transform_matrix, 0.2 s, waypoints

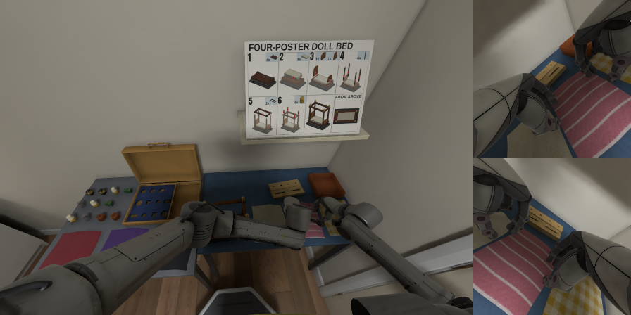R 455 -425 48, -1 7 -100, 100 8 0, 28, tips 15 29 134, 25 73 135, 7 73 135, -11 44 71. L 464 -291 49, -2 -7 -100, -97 23 0, 26, tips 15 -29 134, 26 -71 135, 7 -71 135, -11 -44 71. Base. Head -4 45. Camera 135 -10 784, 70 -5 -71, -7 -100 0
right matrix: -0.085 0.996 -0.006 0.455 0.994 0.085 0.069 -0.425 0.070 0.000 -0.998 0.048; gripper: 0.028; thumb: 0.015 0.029 0.134; index: 0.025 0.073 0.135; middle: 0.007 0.073 0.135; ring: -0.011 0.044 0.071
left matrix: -0.225 -0.974 -0.015 0.464 -0.972 0.226 -0.069 -0.291 0.070 -0.001 -0.998 0.049; gripper: 0.026; thumb: 0.015 -0.029 0.134; index: 0.026 -0.071 0.135; middle: 0.007 -0.071 0.135; ring: -0.011 -0.044 0.071
base: 0.000 0.000 0.000
head: -0.069 0.785

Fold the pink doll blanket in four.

right matrix: -0.085 0.996 -0.006 0.455 0.994 0.085 0.069 -0.425 0.070 -0.001 -0.998 0.048; thumb: 0.014 0.029 0.134; ring: -0.011 0.044 0.070
left matrix: -0.224 -0.974 -0.018 0.465 -0.972 0.225 -0.067 -0.292 0.070 0.002 -0.998 0.047; gripper: 0.027; thumb: 0.014 -0.029 0.134; ring: -0.011 -0.043 0.071
